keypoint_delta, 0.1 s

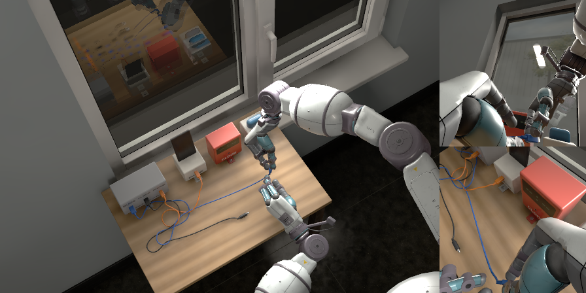R 36 1872 912, 32 70 -64, -75 60 28, 0, tips 22 42 154, 25 64 155, 9 56 79. L 47 1874 847, -26 28 92, 68 73 -3, 8, tips 22 -38 153, 24 -78 155, 9 -54 93. Base. Camera 1946, -6 88 46, 100 7 0

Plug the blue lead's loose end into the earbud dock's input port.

R500500500t502508498i500500499m500499504 L500500500502503501496497501t500500500i500500500m500500500 B500500500
